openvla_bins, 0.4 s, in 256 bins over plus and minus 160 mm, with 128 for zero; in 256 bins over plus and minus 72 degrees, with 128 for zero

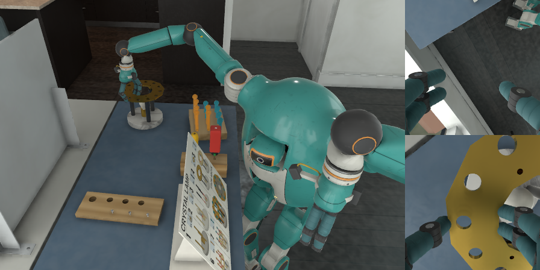R -335 -181 1492, -2 78 62, 55 -51 66, 50, tips 0 -32 145, 12 35 147, -12 35 147. L 231 184 628, -2 80 60, 58 -48 66, 60, tips 0 39 145, 12 -38 146, -12 -38 146. Base. Camera 933, 2 -80 -60

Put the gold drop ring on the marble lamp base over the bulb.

128 128 128 127 128 128 101 128 105 136 128 148 133 128 148 133 128 128 128 128 128 128 122 128 128 128 128 128 128 128 128 128 128 128 128
